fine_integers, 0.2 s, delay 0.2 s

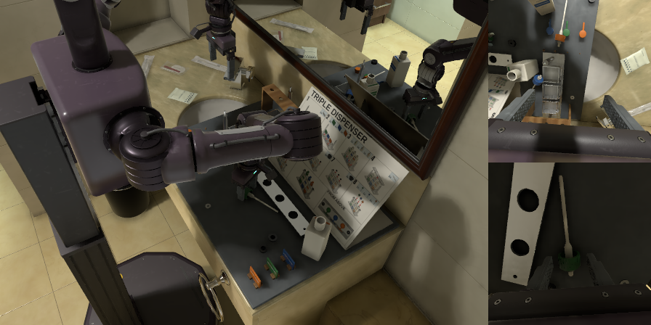R 391 -66 45, -1 2 -100, -92 -39 0, 54. L 480 252 297, 0 0 -100, 0 100 0, 110. Base. Camera -50 -778 1080, 35 58 -73, 86 -51 1
39128,-6645,4476,-26107,17272,334,5400,47976,25172,29701,2,-31398,18,11000,0,0,0

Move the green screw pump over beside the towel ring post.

39087,-6647,3256,-26090,17260,305,5400,47944,25180,29664,4,-31406,6,11000,-13,6,0
